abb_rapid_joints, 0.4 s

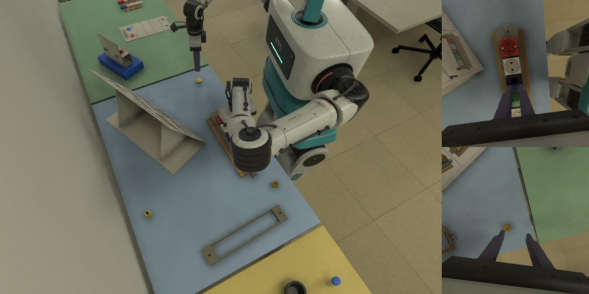R joints 108 80 -122 124 -96 76 -126, 346 -358 91, 0 0 -100, -19 -98 0, 59. L joints 96 22 -112 128 81 -71 30, 281 63 75, 1 0 -100, -97 -22 -1, 17. Torso joints 386. Base. Camera 490 630 947, -14 -51 -85, -97 25 1
T_ROB_R: MoveAbsJ [107.9,80.2,-122.1,123.5,-95.5,76.0,-125.7], vmax, fine, tool0;
T_ROB_R: g_MoveTo 58.7;
T_ROB_L: MoveAbsJ [95.6,22.0,-111.8,128.5,81.2,-71.3,29.9], vmax, fine, tool0;
T_ROB_L: g_MoveTo 16.7;
Set_torso [386.5];
Set_base [0.0,0.0,0.0];

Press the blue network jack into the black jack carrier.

T_ROB_R: MoveAbsJ [107.9,80.0,-122.0,123.3,-95.4,76.0,-125.8], vmax, fine, tool0;
T_ROB_L: MoveAbsJ [94.0,21.7,-113.3,127.5,79.1,-70.6,29.9], vmax, fine, tool0;
T_ROB_L: g_MoveTo 0.0;
